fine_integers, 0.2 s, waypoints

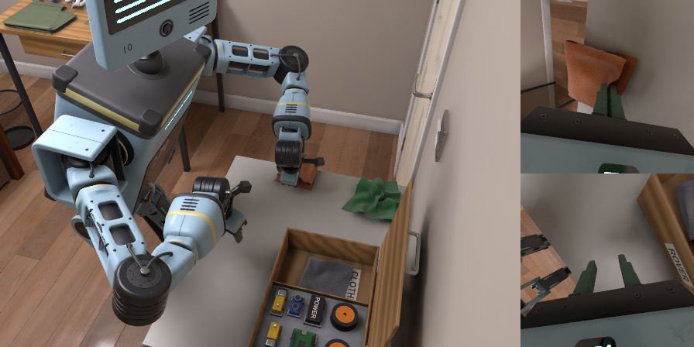R 321 -130 116, 8 24 -97, 94 -34 0, 40. L 411 219 20, 1 47 -88, 0 -88 -47, 3. Base. Camera 642 -878 1096, -22 69 -69, 96 29 -2
32075,-12993,11639,-24298,-17113,-3145,3997,41127,21893,2017,-26557,-33,-103,341,0,0,0

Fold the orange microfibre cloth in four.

32146,-12950,11642,-24299,-17116,-3143,3997,41160,21301,2525,-26575,-43,-97,1441,0,37,1
